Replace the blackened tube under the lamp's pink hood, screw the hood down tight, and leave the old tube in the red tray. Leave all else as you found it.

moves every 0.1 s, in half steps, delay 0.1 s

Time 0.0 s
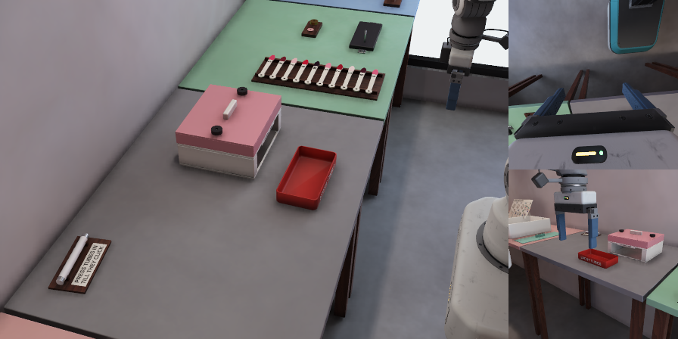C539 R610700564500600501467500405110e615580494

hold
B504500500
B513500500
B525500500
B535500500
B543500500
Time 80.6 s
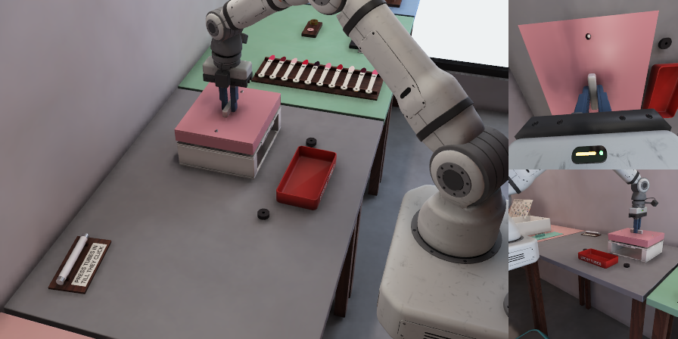C539 R478719582500600500595500469013e534614524

R500468500
R500452500
R500440496
R494442480
R488456456
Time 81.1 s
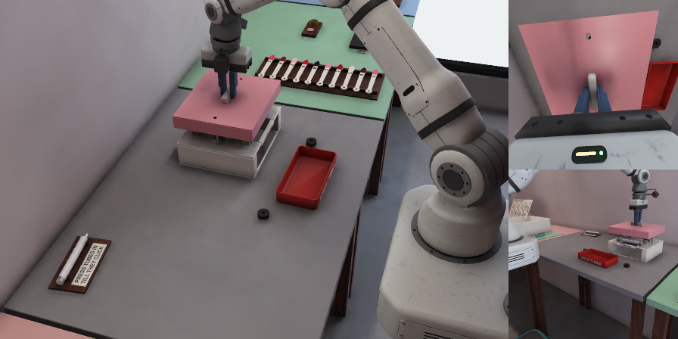C539 R478708582499600500595501469013e536609521

R477466425
R471468405
R467470393
R467478388
R467488388
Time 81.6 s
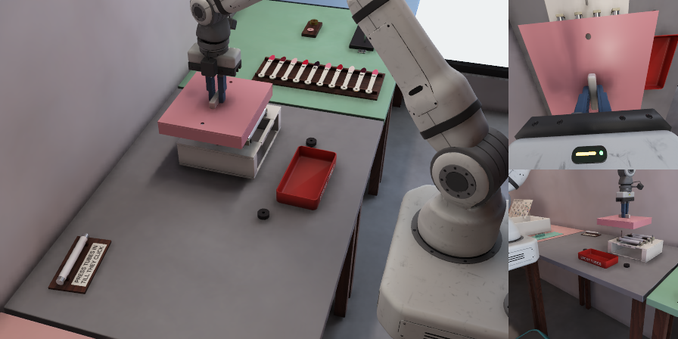C539 R472700560499600500595501469013e537600509

R467498388
R466510390
R468524391
R468540398
R472556406
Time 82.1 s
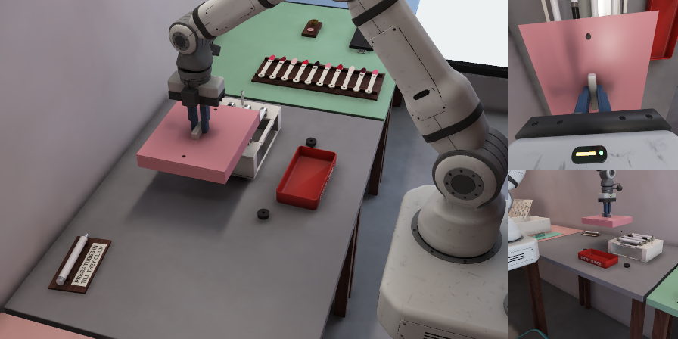C539 R464703532500600500595500469013e534595496

R477576421
R482592436
R486602455
R492602469
R496588483
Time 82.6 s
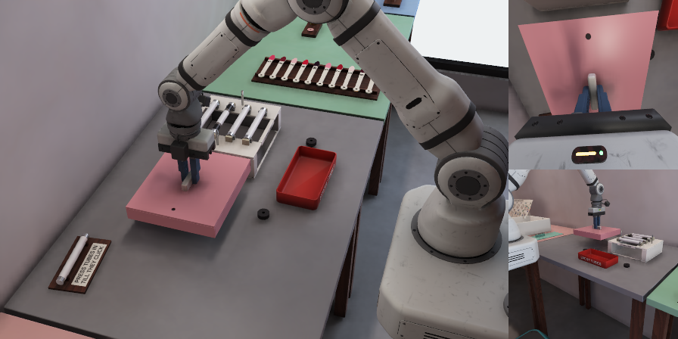C539 R459725515500600500595500469013e524601491

R498566492500500500500
R501540498
R500520500
R500510500
R500508500500500500517
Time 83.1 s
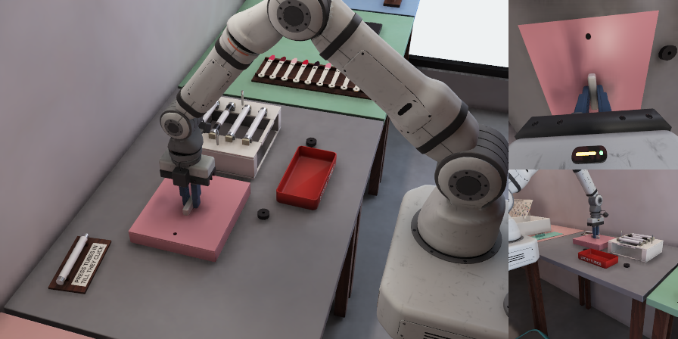C539 R458738514500600500595500469013e517609492

R502506501
hold
hold
hold
hold
hold
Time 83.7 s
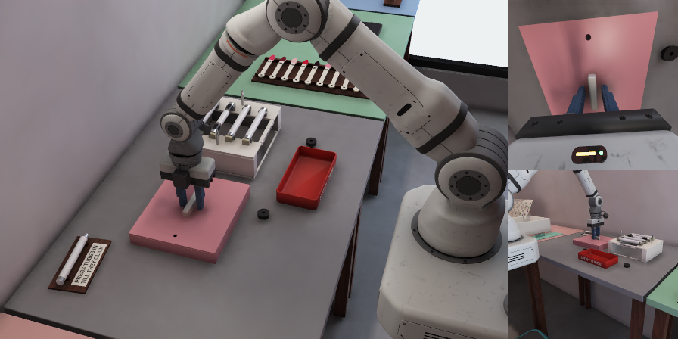C539 R458739514500600500595500469030e516610492

hold
R500492500
R500484500
R501476498
R502470501
R504456519
R510444544
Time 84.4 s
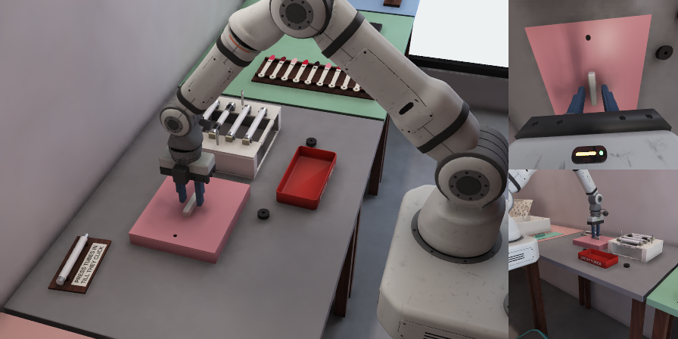C539 R459735514500600500595500469030e518608492

R518442576
R523444601
R527452617
R528458623
R528466623
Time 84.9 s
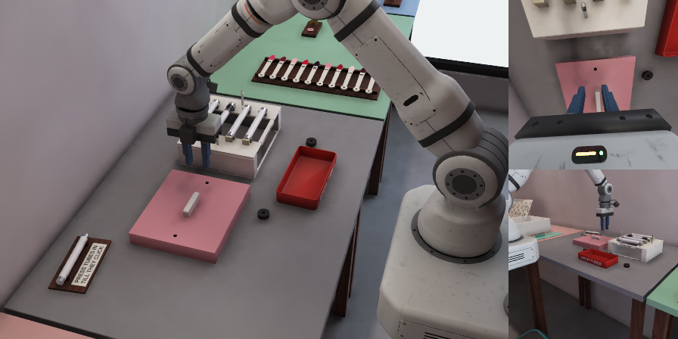C539 R463721534500600500595500469030e526603499

R527470624
R529476625
R530480627
R529488621
R524498611
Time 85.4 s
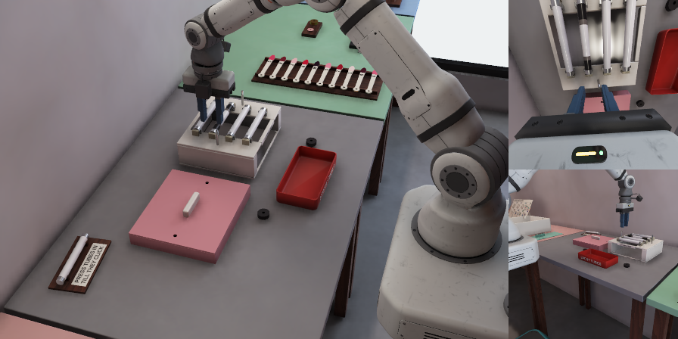C539 R469714565500600500595500469030e531608514

R517510580
R510516547
R504512519
hold
hold
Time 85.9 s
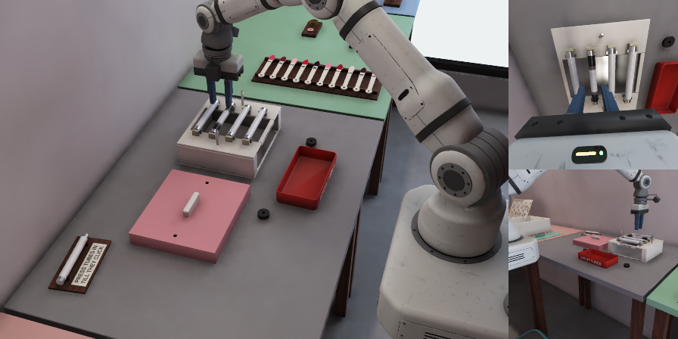C539 R473715583500600500595500469030e532616524

hold
hold
R500510500
R502524501500500500497
R502538501
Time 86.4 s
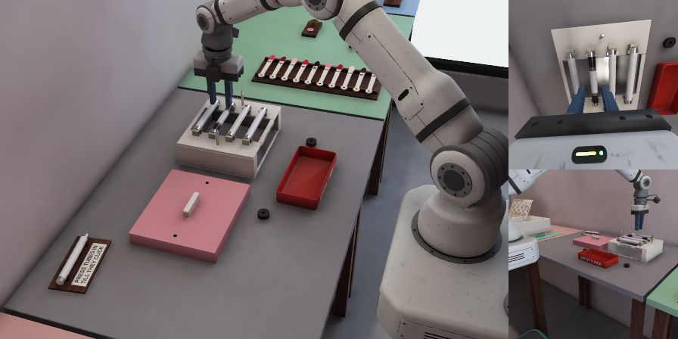C539 R473717584500600500595500469030e532616524

R502546501
R500540500500502500500
R500532500
R500522500
R500518500
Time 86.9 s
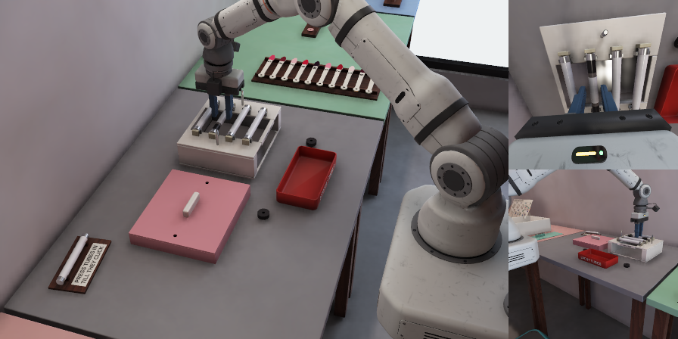C539 R473726584500600500595500468027e530621526

R500510500
hold
hold
R503500499500500500473
hold
hold
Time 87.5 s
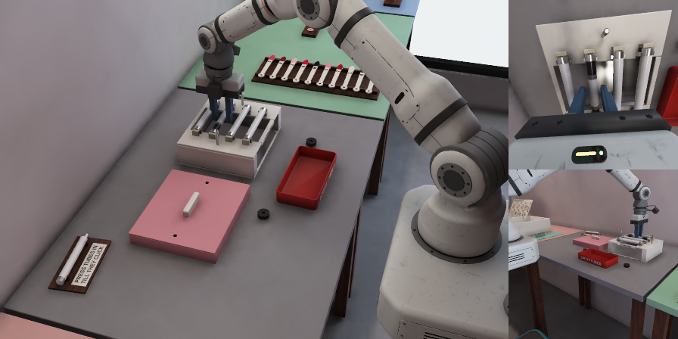C539 R473728584500600500595500468027e529622527

R500498500
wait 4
R498496499
R498492499
R498490499
R500486500
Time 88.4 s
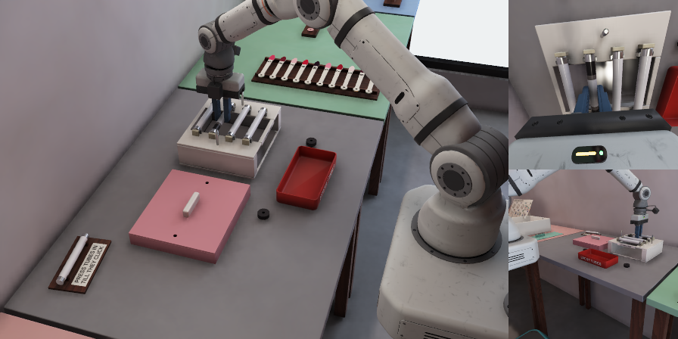C539 R473728584500600500595500468014e529622527

R502490501
R502494501
R500496500
hold
hold
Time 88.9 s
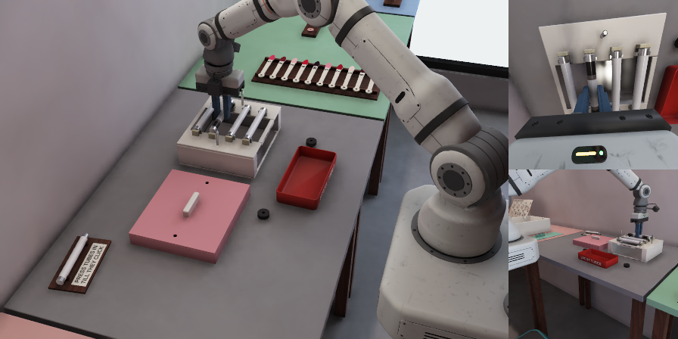C539 R473726584500600500595500468014e530621526

hold
R500490500
R502480497
R517472485
R538472470
R566476450
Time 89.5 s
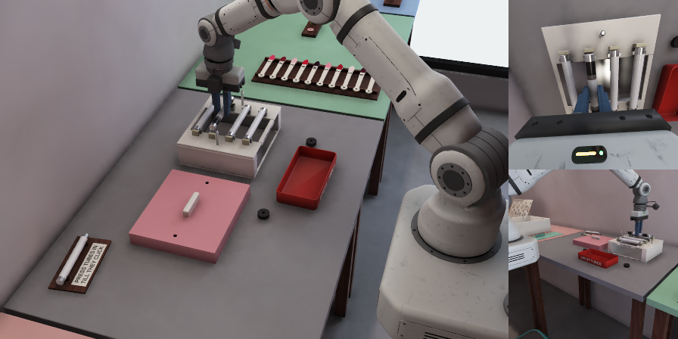C539 R474723583500600500595500468014e531618525

R584486433
R595496423
R596504421498502499500
R599510421
R598514422
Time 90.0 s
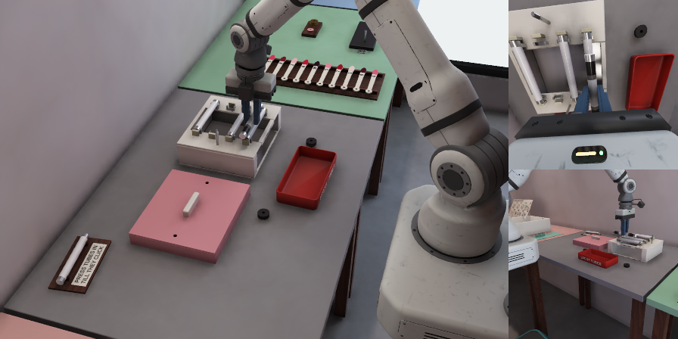C539 R495720567500600500595501468014e542600516

R598522422
R592530424
R585542431500502500500
R570548443
R545546463
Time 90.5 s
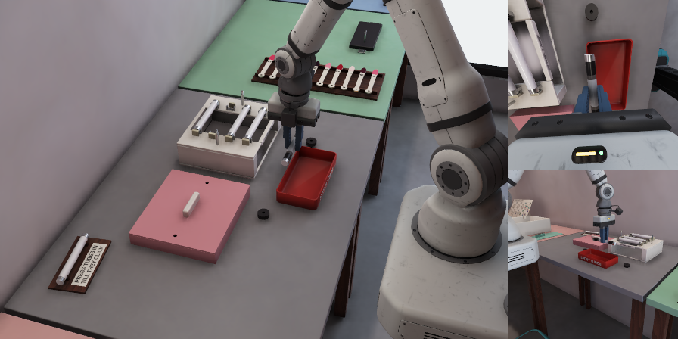C539 R519727548500600500594501467014e552591509

R522536481
R508520495
hold
hold
hold
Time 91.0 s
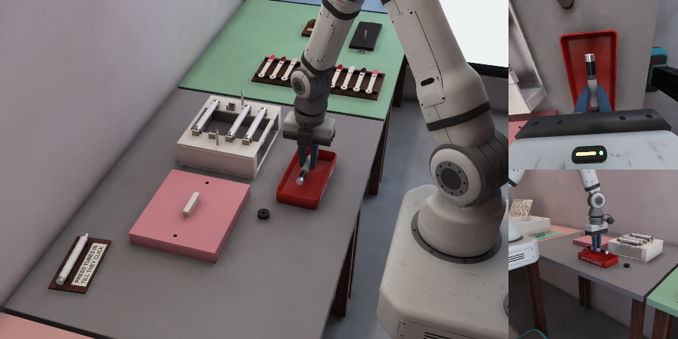C539 R525735544500600500594500467014e551592512

hold
R502512501
R502524501
R503538502
R503544502
R502538501
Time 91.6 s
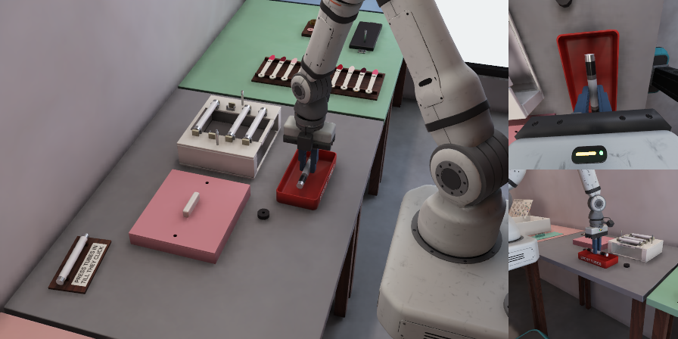C539 R525739544500600500594500467014e549595514

R500524500
R501514498
R500510500500500500510
R500508500500500500508
hold
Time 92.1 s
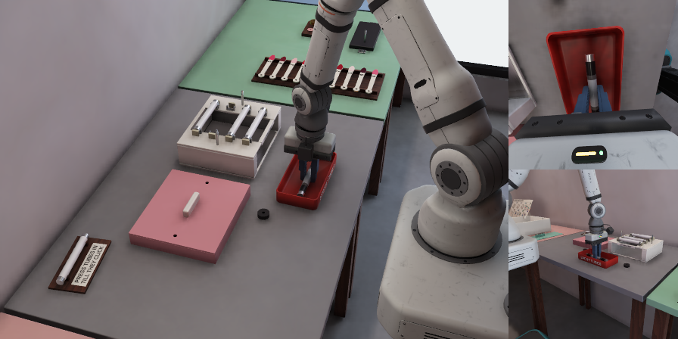C539 R526745544500600500594500467018e546599518

hold
hold
hold
hold
hold
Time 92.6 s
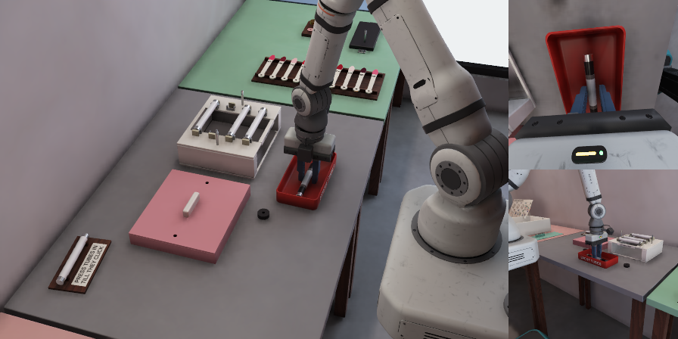C539 R526746544500600500594500467022e546600519

hold
R500486500
R500470500
R500450500
R497440498
R478444490
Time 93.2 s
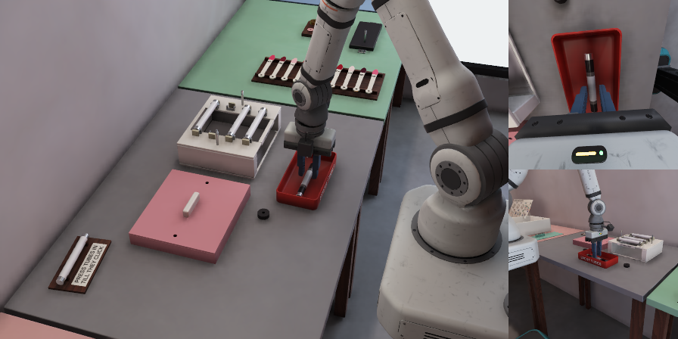C539 R526741544500600500594500467022e549596516

R453456477
R421470461501498503500
R398480448500498504500
R386488444500496507500
R382492443500496507503
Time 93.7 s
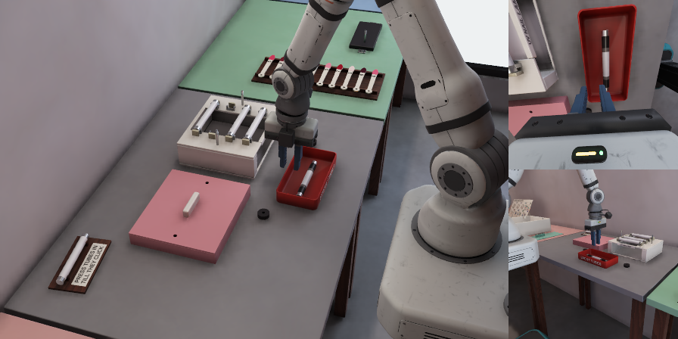C539 R512730536498600500594502467022e547591505

R382496443500496507500
R383498441500494507500
R383500441500494507500
R382502443502494508500
R382504443501494510500
